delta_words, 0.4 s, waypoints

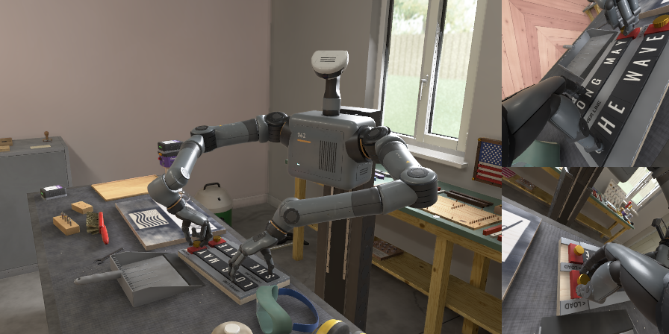R -177 620 1309, 0 100 0, 99 0 10, 19, tips 17 28 123, 25 64 124, 6 64 125, -13 40 60. L 8 629 1125, -2 100 -1, 99 3 16, 96, tips 17 9 122, 29 -106 123, 6 -107 125, -18 -107 121. Base. Camera 674, 0 27 96, 100 -1 0

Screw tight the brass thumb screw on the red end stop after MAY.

R down 1 cw 46 close 15t501512497i500495499m500493498r500501497 L right 1 down 7 near 1 tipright 1t500502500m500501501 B500500500
